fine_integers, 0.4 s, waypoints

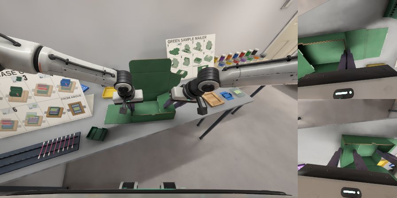R 482 -116 68, 30 27 -91, -12 96 24, 47. L 493 96 30, 26 3 -97, -12 99 0, 2. Base. Head 0 48. Camera 149 0 495, 67 0 -74, 0 -100 0
48152,-11609,6810,-1179,27900,3746,4697,49290,9641,2956,-1696,28734,196,229,0,0,0,-2,8366

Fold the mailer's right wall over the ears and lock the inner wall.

48518,-11161,4331,-1687,27927,1037,4045,49327,9639,2948,-1786,28725,232,0,2,1,1,-7,8362
